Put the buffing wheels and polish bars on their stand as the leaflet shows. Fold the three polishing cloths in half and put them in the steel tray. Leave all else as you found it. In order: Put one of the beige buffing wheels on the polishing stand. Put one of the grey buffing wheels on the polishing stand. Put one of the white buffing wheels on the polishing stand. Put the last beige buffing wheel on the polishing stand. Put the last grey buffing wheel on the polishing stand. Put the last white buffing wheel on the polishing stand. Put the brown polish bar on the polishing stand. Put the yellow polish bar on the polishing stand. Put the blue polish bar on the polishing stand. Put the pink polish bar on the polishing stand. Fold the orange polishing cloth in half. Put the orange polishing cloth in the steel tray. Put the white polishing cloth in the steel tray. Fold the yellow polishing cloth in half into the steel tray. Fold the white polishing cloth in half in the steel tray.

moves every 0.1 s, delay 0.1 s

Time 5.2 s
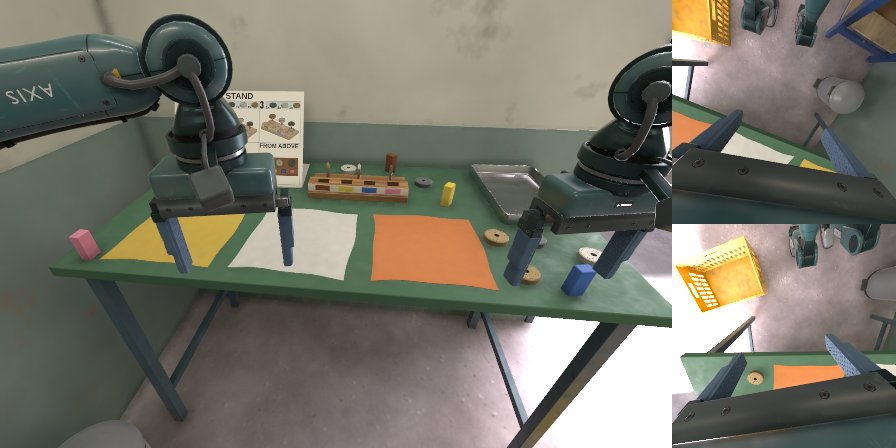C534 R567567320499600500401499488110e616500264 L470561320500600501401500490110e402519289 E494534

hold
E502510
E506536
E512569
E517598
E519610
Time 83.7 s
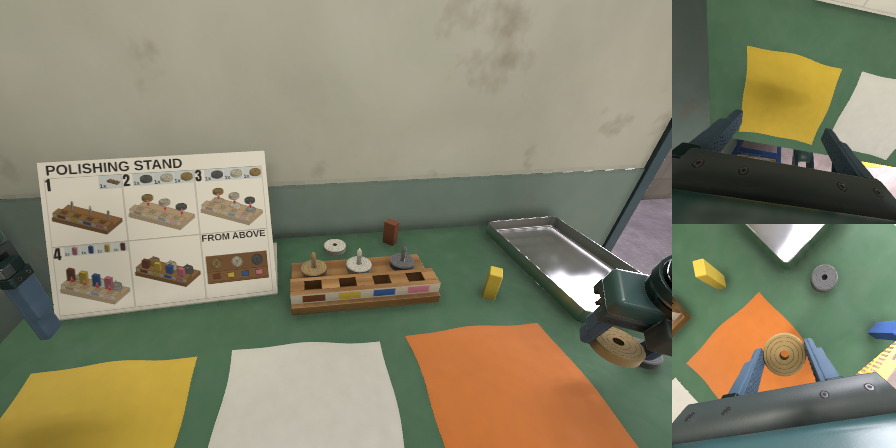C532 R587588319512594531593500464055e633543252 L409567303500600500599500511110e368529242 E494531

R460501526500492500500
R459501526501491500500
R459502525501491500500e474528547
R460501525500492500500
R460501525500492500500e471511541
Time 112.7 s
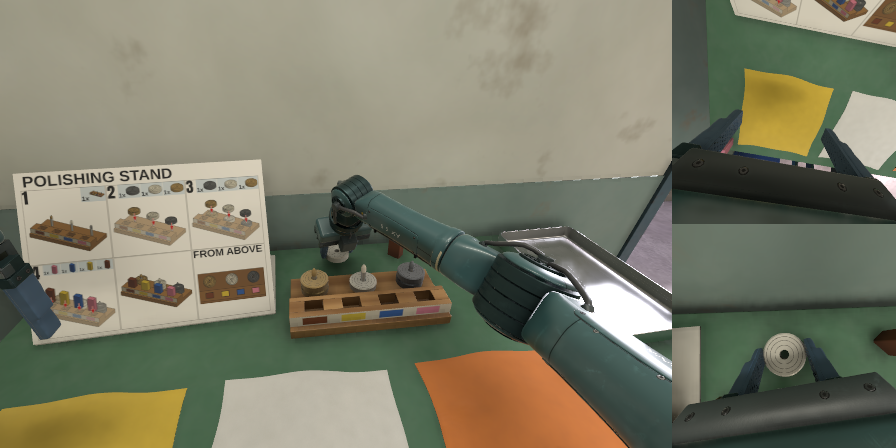C532 R498606397485589543595500532055e553560314 L409567303500600500599500511110e368529242 E494531

R506463488500501500500
R511470479500502500500
R515480472500503500500e532505497
R518490466499503500500
R520499463499503500500
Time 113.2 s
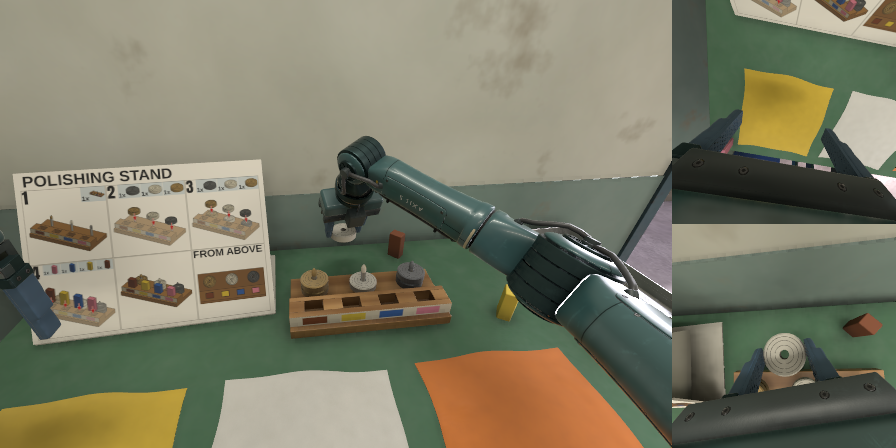C532 R503590387487589544596500529055e567559314 L409567303500600500599500511110e368529242 E494531

R520504463499503500500
R517508467499503500500
R511512478
R505516490
R502512497
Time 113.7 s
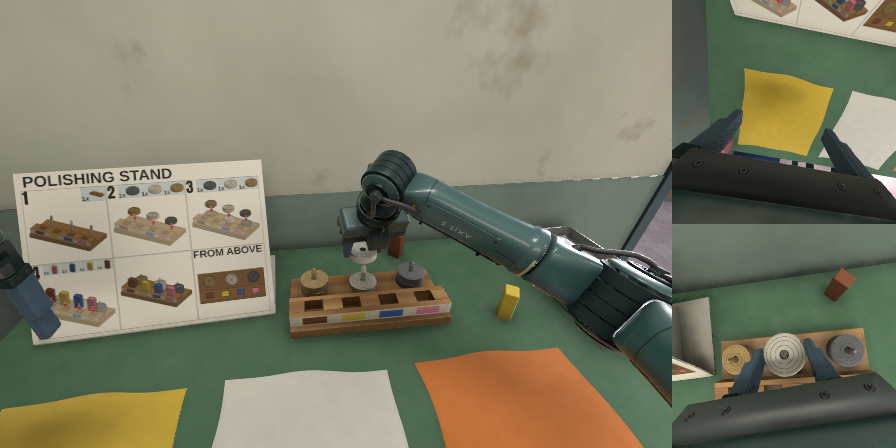C532 R511593371488589544597500524055e580564310 L409567303500600500599500511110e368529242 E494531

hold
hold
hold
R500501500
R500502499
R500503499
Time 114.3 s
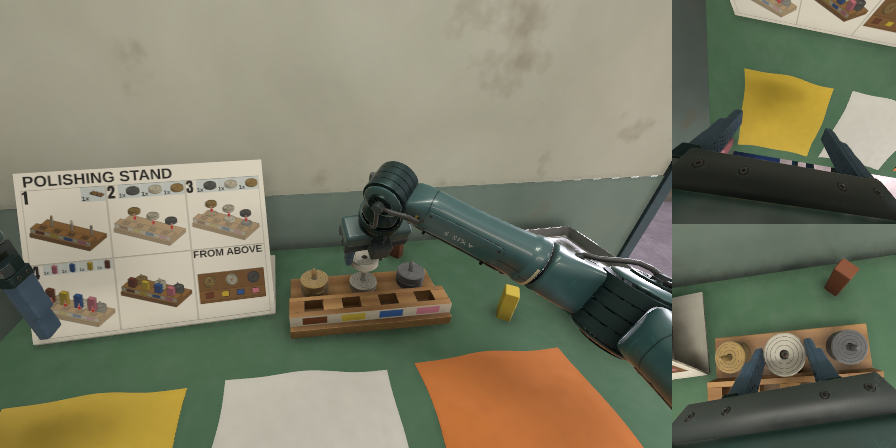C532 R512595371488589544597501525055e580565309 L409567303500600500599500511110e368529242 E494531

R500504500
R500505500
R500506500
R500506500
R500506500
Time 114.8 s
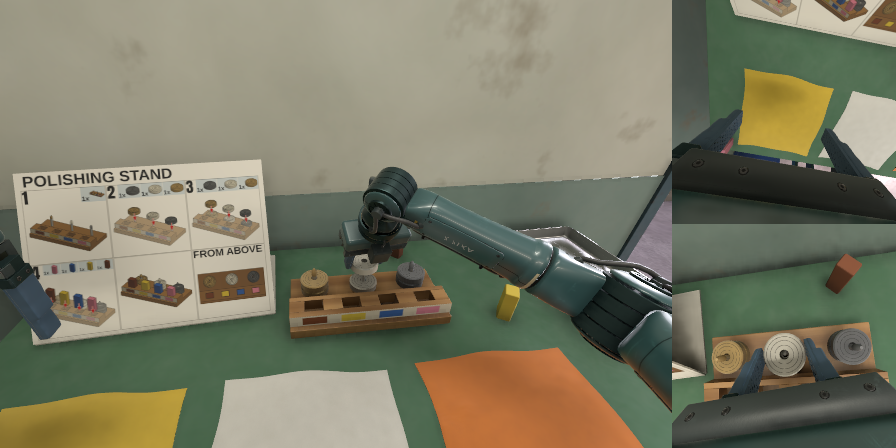C532 R511597371488589543597501525055e580566309 L409567303500600500599500511110e368529242 E494531

R500505500
R500505500
R500505500
R501506500
R501506500
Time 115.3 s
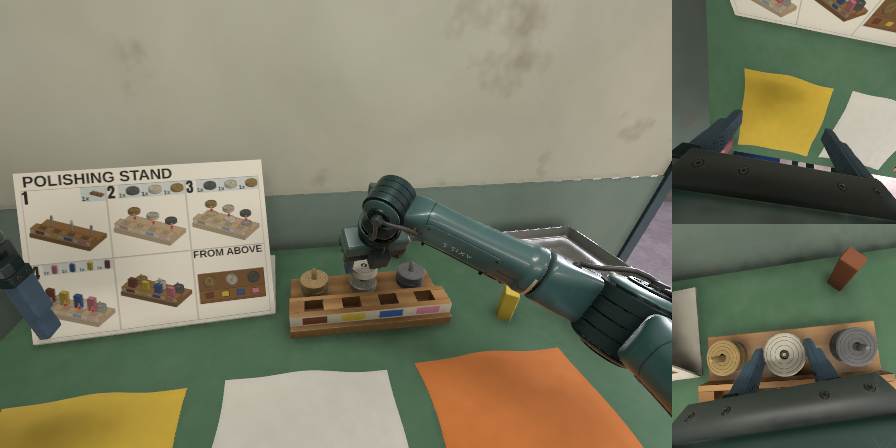C532 R511600371488589544597501525055e580567308 L409567303500600500599500511110e368529242 E494531

R500506500
R500505500
R499505500
R500505500
R500505500
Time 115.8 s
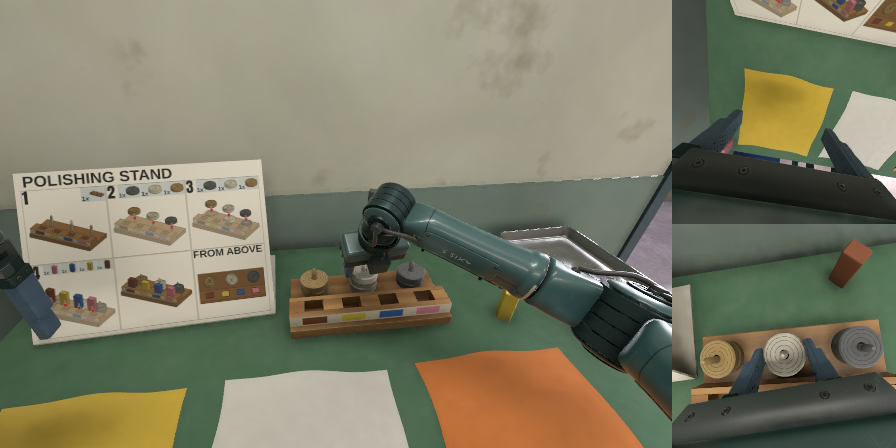C532 R512603371488589543597501525055e580569308 L409567303500600500599500511110e368529242 E494531

R500505500
R500505500
R500504500
R500502500
hold
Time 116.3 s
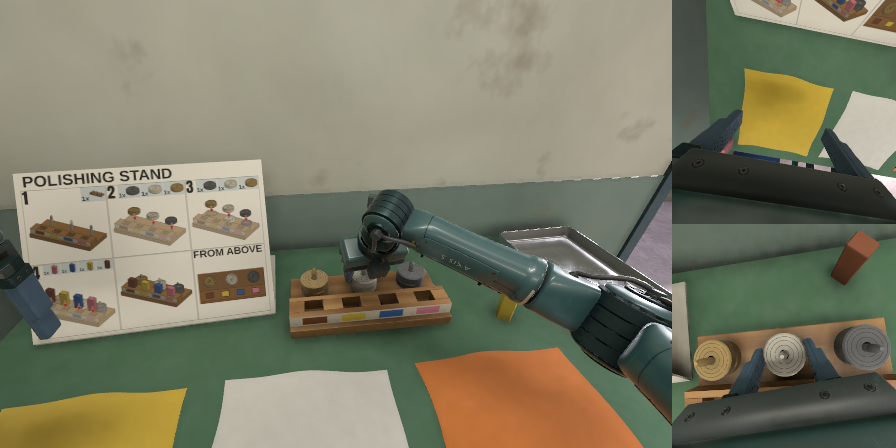C532 R512605371488589544597501524055e580570308 L409567303500600500599500511110e368529242 E494531

hold
R500501500500500499518
hold
hold
hold
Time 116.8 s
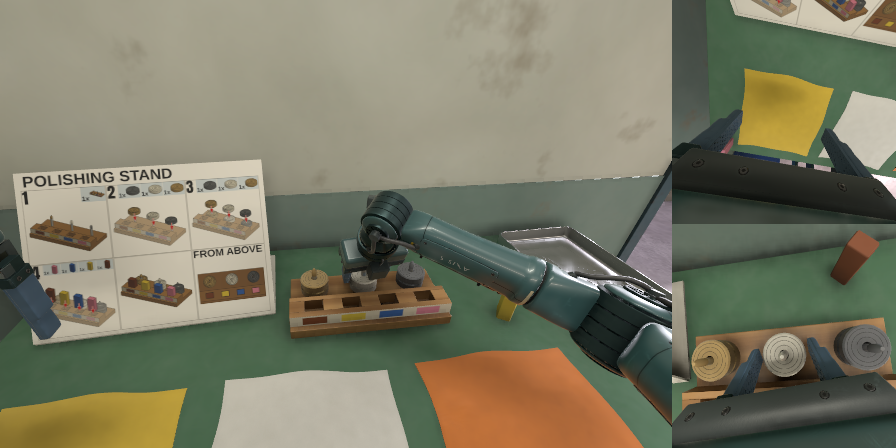C532 R512606371489589544597500524072e580570308 L409567303500600500599500511110e368529242 E494531

hold
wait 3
R500491500
R500481500
R501470501
R502467504500501501497
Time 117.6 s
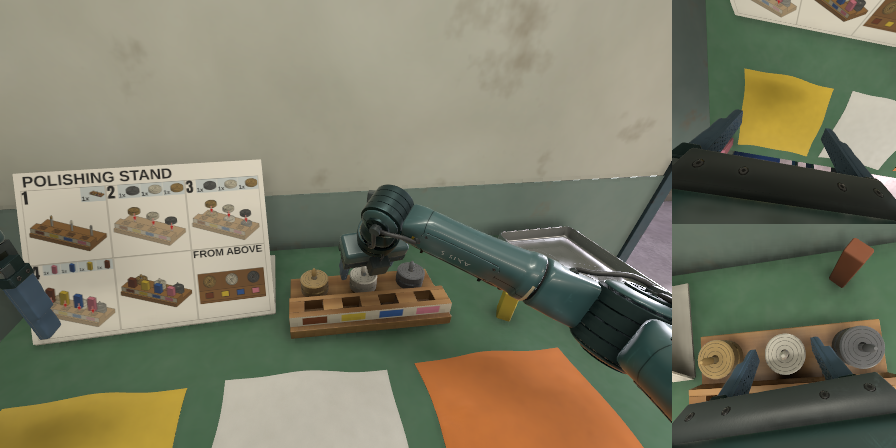C532 R512601371489589544597500525073e580566309 L409567303500600500599500511110e368529242 E494531

R506475510500507500500
R511487516500513500496
R514495520501516500500
R516499522501517500500
R516500523501517500500
